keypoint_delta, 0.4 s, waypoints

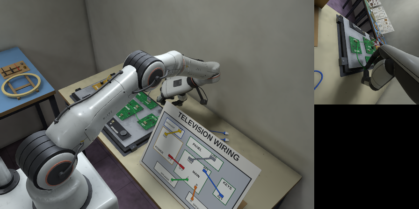R 63 907 1000, -7 95 32, -100 -9 3, 0, tips 24 51 154, 26 78 156, 9 64 89, -15 61 79, -31 59 72. Base. Camera 967, 0 67 74, 100 0 0

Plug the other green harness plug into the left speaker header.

R482511475475500498469499480t501507497i501493497m500500500r500500500l501500500 B500500500
